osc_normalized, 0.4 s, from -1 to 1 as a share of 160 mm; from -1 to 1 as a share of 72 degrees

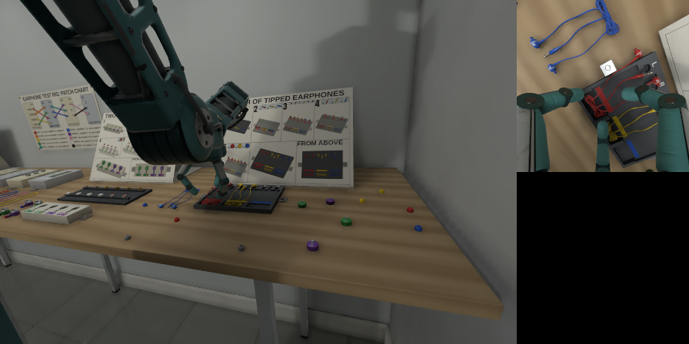R 188 425 37, -6 12 -99, 100 0 -6, 63, tips 0 -40 146, 35 20 146, -35 20 146. Base. Camera 195 -172 255, 20 93 -30, 97 -24 -10

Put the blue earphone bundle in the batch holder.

[-0.195, 0.466, 0.096, -0.007, -0.034, -0.012, 0.14, 0.000, 0.000, 0.000, 0.000, 0.000, 0.000, 0.000, 0.000, 0.000, 0.000, 0.000, 0.000]
